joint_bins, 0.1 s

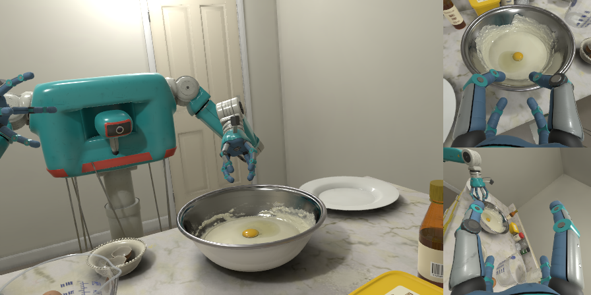R joints 26 34 12 133 -95 67 -105, 412 -180 352, 48 87 -7, 88 -47 10, 126, tips 0 -73 123, 72 0 123, 0 72 123, -72 0 123. L joints 17 38 -7 130 -143 85 -27, 473 269 133, 69 -25 -68, 21 -83 52, 55, tips 0 34 123, 34 0 123, 0 -34 123, -34 0 123. Torso joints 528. Camera 1242 -89 393, -90 37 -22, 39 91 -10

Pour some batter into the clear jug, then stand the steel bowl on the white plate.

128 128 128 128 128 128 128 255 128 128 128 128 128 128 128 128 128 128 128 128 127 126 124 122 123 121 126 80 128 122 128 122 128 128 128 134 128 134 128 128 128
